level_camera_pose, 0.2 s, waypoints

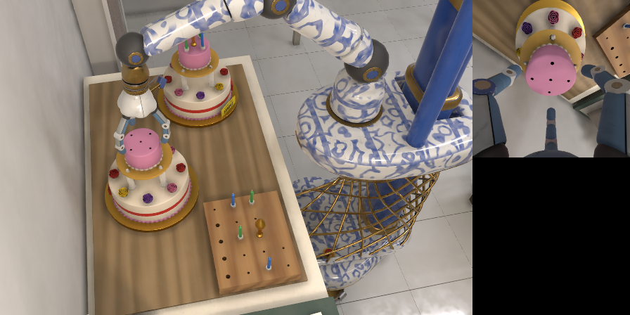R -242 957 809, -8 99 -13, 44 -8 -89, 106, tips 0 -61 147, 53 30 147, -53 30 146. Base. Camera 1217, 0 79 61, 100 0 0
R440739452492599487544492411106t500500500i500500500m500500500 B500500500

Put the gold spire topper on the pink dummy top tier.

R442737451492599488544493411096t500508500i495497500m505497500
